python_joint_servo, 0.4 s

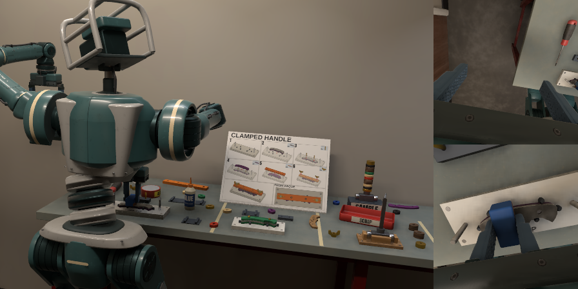R joints 92 6 -112 121 -100 71 -65, 256 22 851, 1 0 -100, 3 -100 0, 30. L joints -3 120 17 99 121 -97 16, 367 430 1155, 0 0 -100, 0 -100 0, 110. Torso joints 383. Base. Camera -1151 -572 1388, 96 20 -21, 21 -98 5
right.servo_j([1.603, 0.098, -1.947, 2.104, -1.752, 1.237, -1.142])
right.gripper.move(0.030)
left.servo_j([-0.057, 2.088, 0.298, 1.720, 2.121, -1.697, 0.279])
left.gripper.move(0.110)
torso.move(0.383)
base.move(0.000, 0.000, 0.000)

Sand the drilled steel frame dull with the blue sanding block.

right.servo_j([1.591, 0.050, -1.940, 2.061, -1.742, 1.248, -1.136])
right.gripper.move(0.021)
left.servo_j([-0.059, 2.093, 0.302, 1.720, 2.124, -1.696, 0.282])
